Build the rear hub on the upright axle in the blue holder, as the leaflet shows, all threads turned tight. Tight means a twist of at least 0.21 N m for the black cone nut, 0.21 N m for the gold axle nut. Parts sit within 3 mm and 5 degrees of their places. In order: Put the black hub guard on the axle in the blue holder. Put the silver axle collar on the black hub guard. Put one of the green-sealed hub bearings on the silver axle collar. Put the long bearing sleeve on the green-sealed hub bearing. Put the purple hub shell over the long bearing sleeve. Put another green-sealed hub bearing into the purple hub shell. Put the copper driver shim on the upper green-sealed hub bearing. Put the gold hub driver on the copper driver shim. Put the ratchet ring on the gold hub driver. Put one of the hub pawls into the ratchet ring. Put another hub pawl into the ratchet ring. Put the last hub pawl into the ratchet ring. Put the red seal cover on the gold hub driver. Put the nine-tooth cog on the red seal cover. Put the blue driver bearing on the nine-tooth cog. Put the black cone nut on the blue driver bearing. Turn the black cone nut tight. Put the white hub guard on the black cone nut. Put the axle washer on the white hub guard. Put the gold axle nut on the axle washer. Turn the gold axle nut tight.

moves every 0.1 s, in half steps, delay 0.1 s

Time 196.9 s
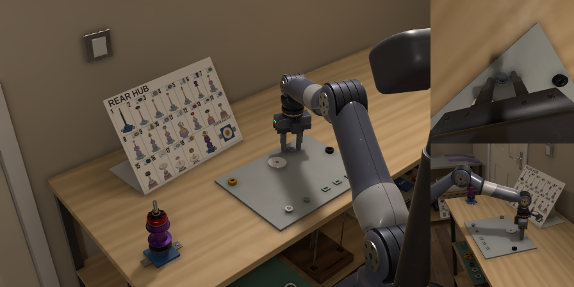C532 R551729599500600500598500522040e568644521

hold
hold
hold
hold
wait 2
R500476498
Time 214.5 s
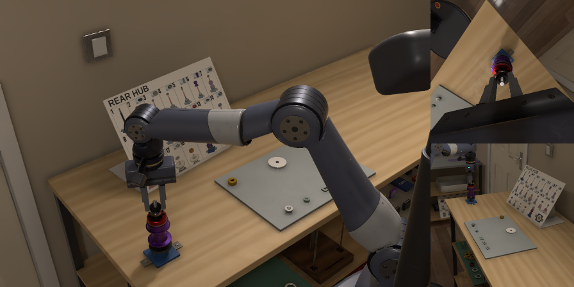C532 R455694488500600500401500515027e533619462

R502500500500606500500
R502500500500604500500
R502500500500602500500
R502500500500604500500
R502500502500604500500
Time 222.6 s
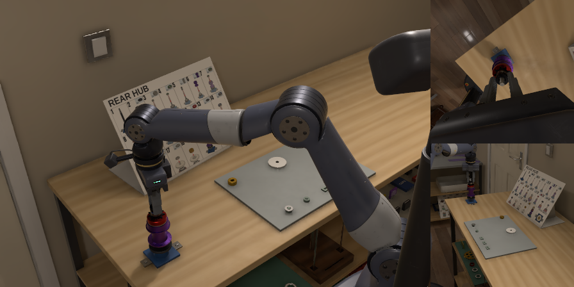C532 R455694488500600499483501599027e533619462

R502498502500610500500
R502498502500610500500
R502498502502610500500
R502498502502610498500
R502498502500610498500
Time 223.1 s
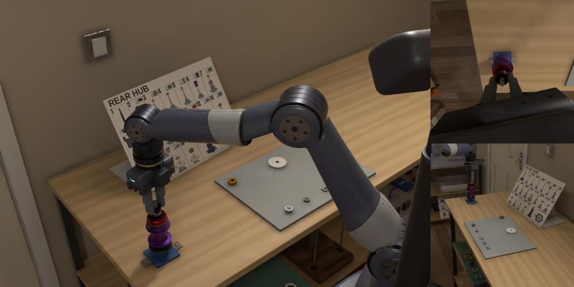C532 R455694488500600499577500564027e533619462

R502500502500610500500
R502500502502610500500
R502500502502610498500
R502500502500610498500
R502500502500610500500
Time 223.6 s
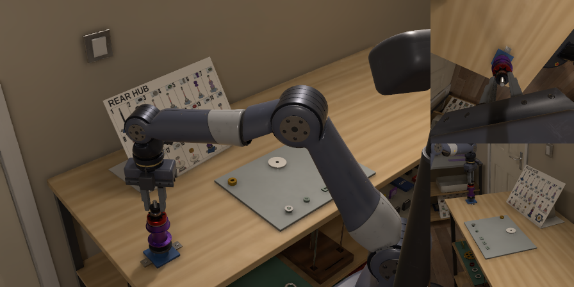C532 R455694488500600499590500457026e533619462

R502500502500610500500
R504500502500612498500
R504500502500610498500
R504500502500610498500
R504498502500586500500
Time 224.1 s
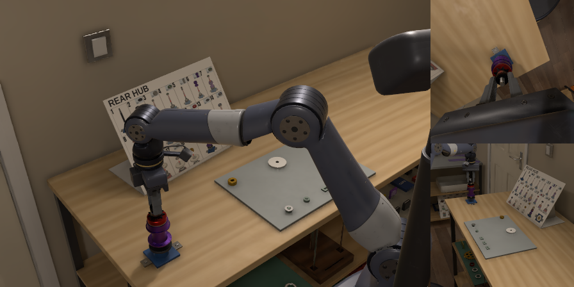C532 R454694488500600499519499402026e533619462

R504498502500542500500
hold
hold
R504498502500500500510
R504498502500500500509
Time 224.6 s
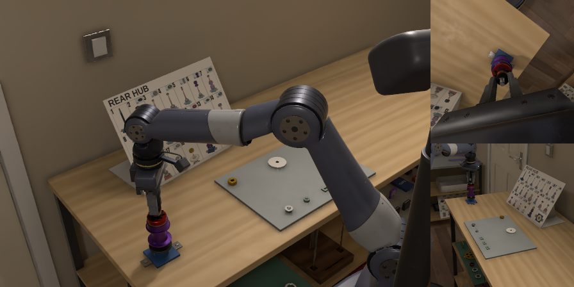C532 R455694489500600499490499401032e533619462

R502498500500498500500
hold
R502500498500492500500
R502500500500454500500
R502498500500412500500
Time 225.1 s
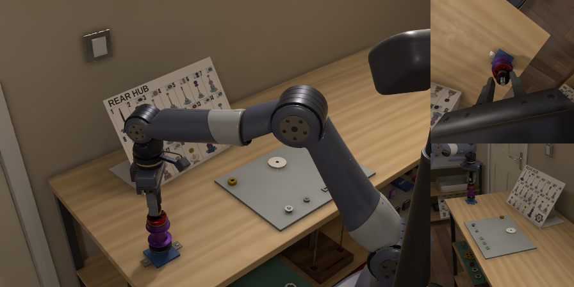C532 R455694489500600500505500400035e533620462

R502498500500394500500
R504498500500392502500
R504498500500390502500
R504498500500390500500
R502498498500390500500
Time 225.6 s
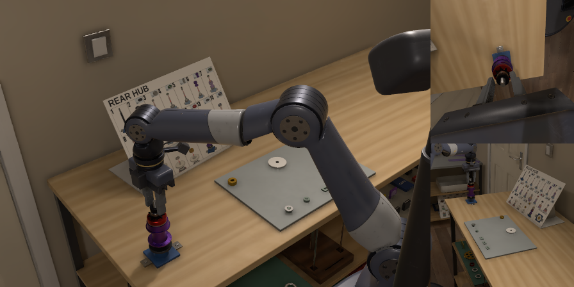C532 R455694489500600500583500444035e533619462

R502498498498392500500
R502498500498392502500
R502498502500390502500
R504498500500390500500
R502498500500388500500
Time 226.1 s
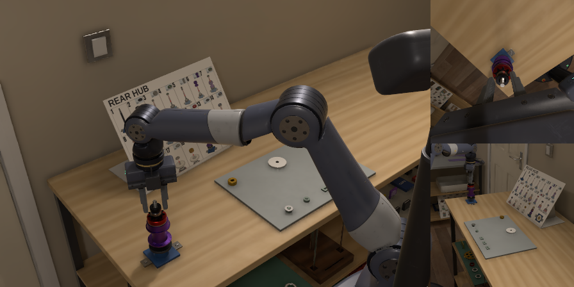C532 R455694489500600499591500542035e533620462

R502498500500390502500
R504498500500392502500
R504498500500392500500
R502498500500390500500
R502500500500390500500
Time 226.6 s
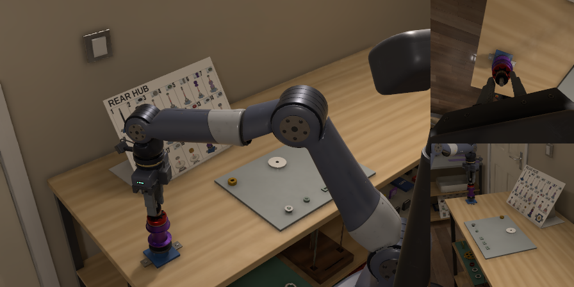C532 R455694489500600499509501600035e533620462

R504498500500390502500
R502498500500390502500
R502498500500390500500
R502498500500390500500
R504498498500392502500
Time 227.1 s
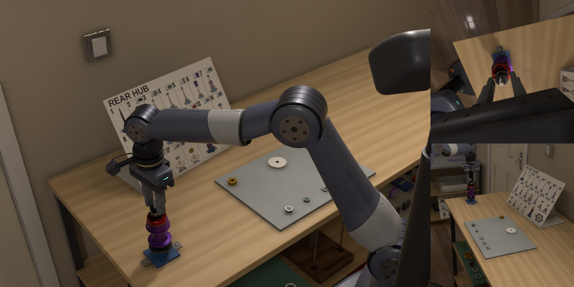C532 R454694489501600500418501558035e533620462

R504498500500390502500
R502498500500390500500
R502498500500390500500
R502498500500390502500
R504498500500390502500
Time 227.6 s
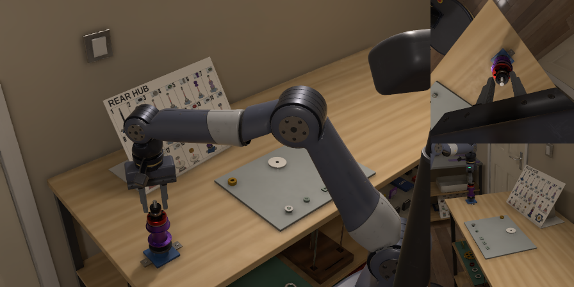C532 R455694489501600500409500459035e533620462

R504498500500398500500
R502498500500436500500
hold
hold
R504498500500500500465
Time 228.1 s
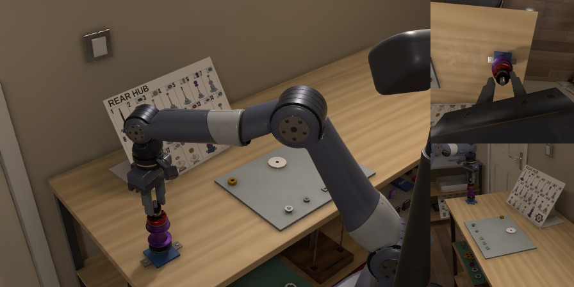C532 R454694489500600500448500415035e533620462

hold
hold
hold
R504498500500508500500
R504498500500548500500
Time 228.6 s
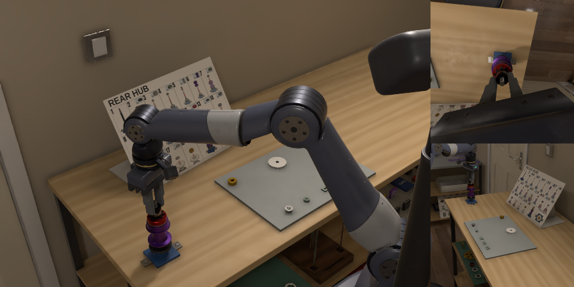C532 R454694488500600500446500416026e533620462

R504498500500588500500
R504498500500606500500
R504498500500612500500
R504498500500612500500
R502498500500608498500
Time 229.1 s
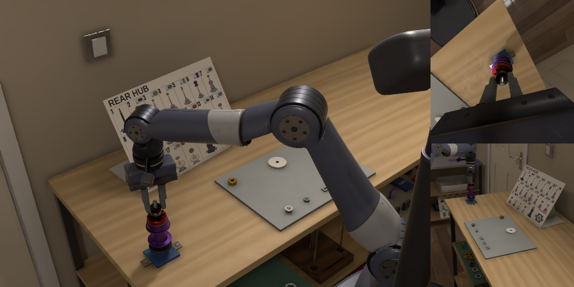C532 R455694488500600499401500485026e533619462

R502498500500610498500
R502498500500610498500
R502498500500610498500
R502498502500610498500
R502498502500608500500
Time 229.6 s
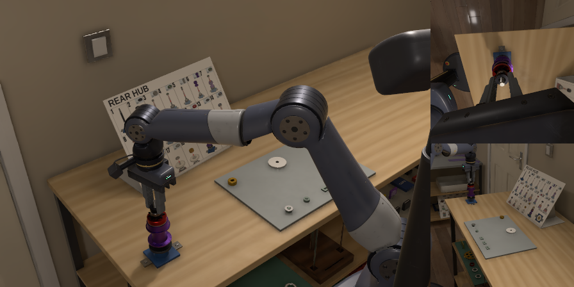C532 R455694488500600499445501584026e533620462

R502498502500608500500
R502500502500610500500
R502500502500610500500
R502498502500610498500
R502498502500610498500
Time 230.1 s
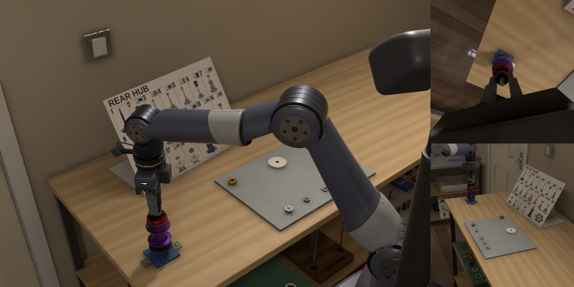C532 R455694488500600499534501594026e533620462

R502498502500612500500
R502500502502610500500
R502500502502610500500
R502500502502610500500
R502498502500610498500
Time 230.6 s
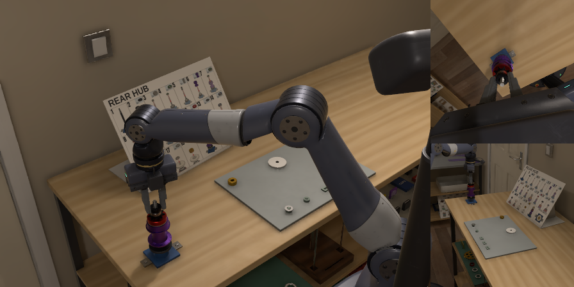C532 R455694488500600499599500517026e533619462

R502498502500608498500
R502498502502610498500
R504500502502610498500
R504500502500610500500
R504500502500612500500
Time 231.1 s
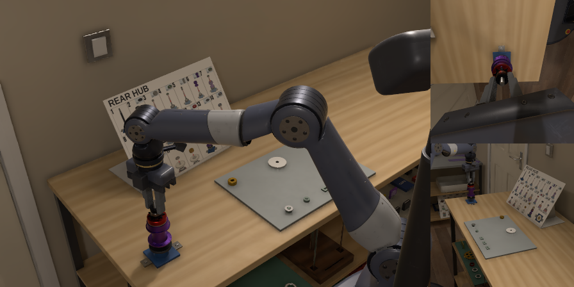C532 R454694488500600499565500424026e533619462

R504500502500610498500
R504498502500602498500
R504498502500566498500
hold
hold
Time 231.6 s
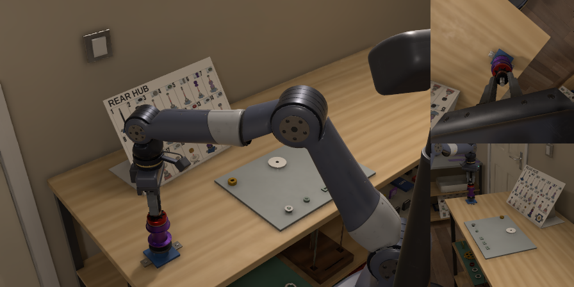C532 R454694488500600499490499400026e533619462

hold
R504498502500500500510
R504498502500500500509
hold
hold
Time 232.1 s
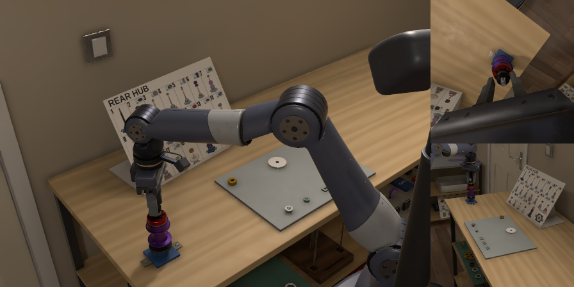C532 R455694489500600499490499401035e533619462

R502500498500474500500
R502500498500430500500
R502498500500400502500
R502498500500392502500
R504498500500390500500
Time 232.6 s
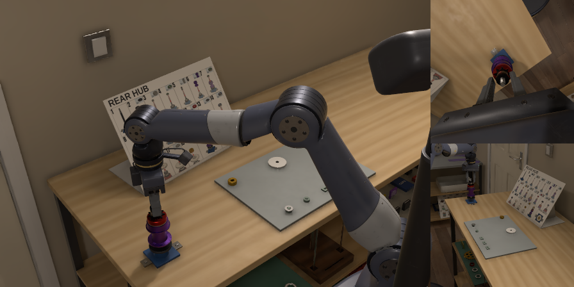C532 R455694489500600499553500415035e533619462

R502498500500390500500
R502498500500392502500
R504498500500390502500
R504498500500390500500
R502498500500392500500
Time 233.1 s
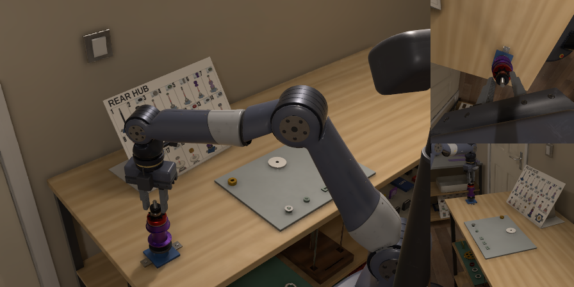C532 R455694489500600500600500492035e533619462

R502498500498390500500
R502498500498388500500
R502498500500390502500
R504498498500392502500
R504498500500392500500
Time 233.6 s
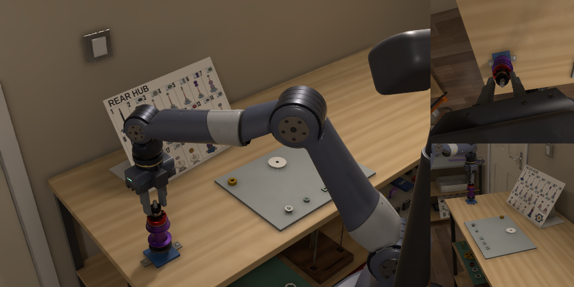C532 R455694488500600499548501588035e533619462

R502498500500390500500
R502498500500390502500
R504498500500392502500
R504498500500390500500
R502498500500390500500
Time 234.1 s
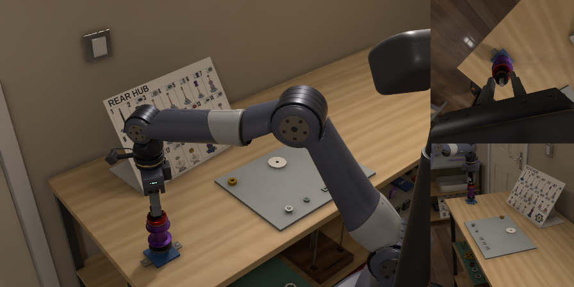C532 R455694489500600499458501591035e533619462

R502500500500390500500
R502498500500390502500
R502498500500390502500
R504498500500392500500
R504498500500392500500
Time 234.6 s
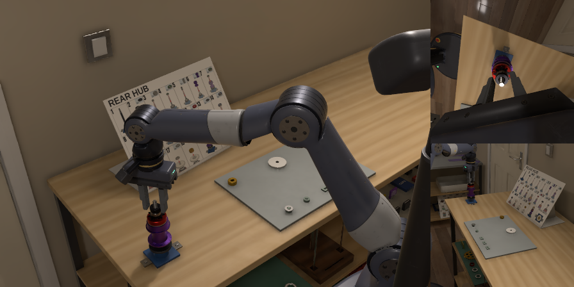C532 R455694489500600500400500510035e533620462

R502498500500390502500
R502498500500390502500
R502498500500392500500
R502498500500416500500
R504498500500458500500
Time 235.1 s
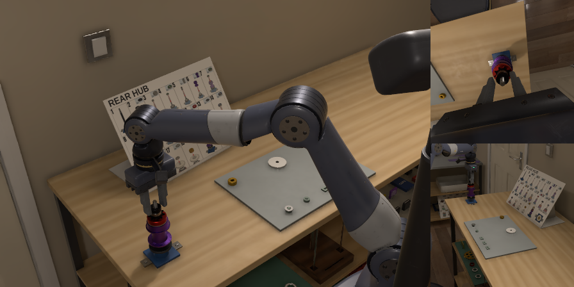C532 R454694489501600500439500421035e533620462

R504498500
hold
R502498500500500502465
hold
hold
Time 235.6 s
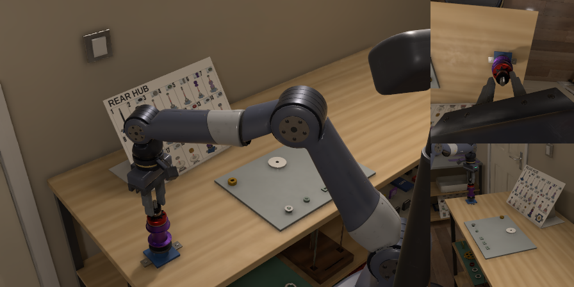C532 R454694488500600500448500415028e533619462

R504498500
R504498500500526500500
R504498500500570498500
R504498500500600498500
R504498500500610500500
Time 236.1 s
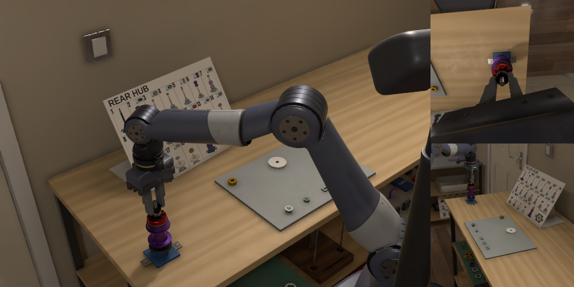C532 R454694488500600500422500437026e533620462

R504498500500610500500
R504498500500610498500
R502498500500608498500
R502498500500610498500
R502498500500610498500
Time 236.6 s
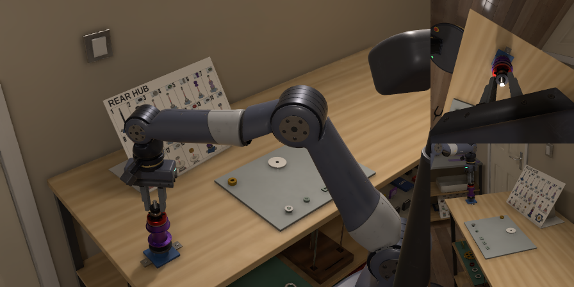C532 R455694489500600499406500535026e533619462

R502498500500610498500
R502498500500610500500
R502498500500610500500
R502498502500612500500
R502498502500610500500
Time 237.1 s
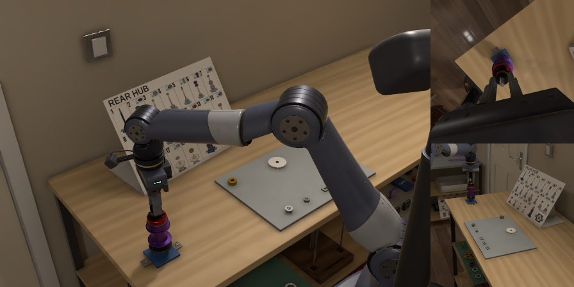C532 R455695488500600499494501600026e533619462

R502498502500608500500
R502498502500608498500
R502498502500610498500
R502498502502610500500
R502498502502612500500
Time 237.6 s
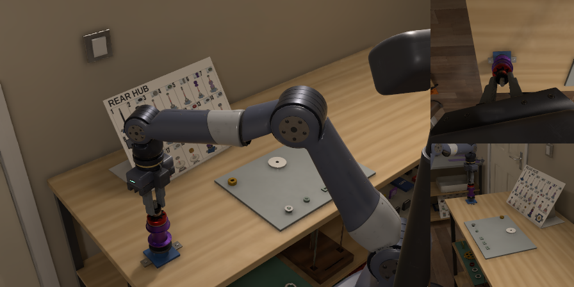C532 R455695488501600499576500565026e533619462

R502498502502612500500
R502498502500610500500
R502498502500608498500
R502498502500610498500
R504498502502612498500
